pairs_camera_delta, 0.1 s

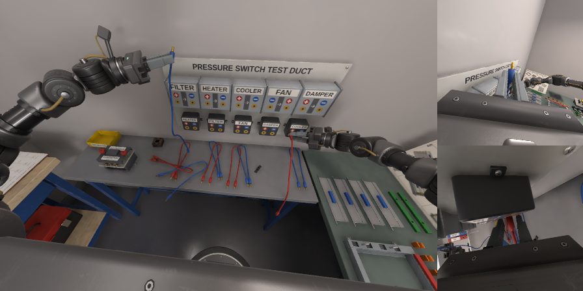R 377 -46 739, -76 -15 64, 42 63 65, 28. L -147 -259 432, 94 -33 12, 33 71 -62, 12. Base. Head 6 49. Camera 1533, 0 -66 -75

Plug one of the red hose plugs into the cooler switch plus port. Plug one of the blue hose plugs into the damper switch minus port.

R: position x=+4 y=+3 z=-6 rotation rx=+0.0 ry=-0.1 rz=+0.0 | L: position x=+7 y=+6 z=-5 grip=-12 | base forward=+0 left=+0 turn_left=+0.0
